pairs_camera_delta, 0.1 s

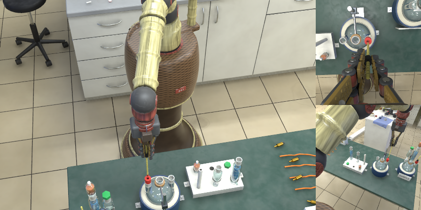R -41 167 1446, 1 66 75, -98 14 -12, 11. Camera 1568, -1 -66 -75

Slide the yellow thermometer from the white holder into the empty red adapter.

position x=+0 y=+9 z=+9 rotation rx=+0.0 ry=+0.1 rz=+0.0 grip=-11
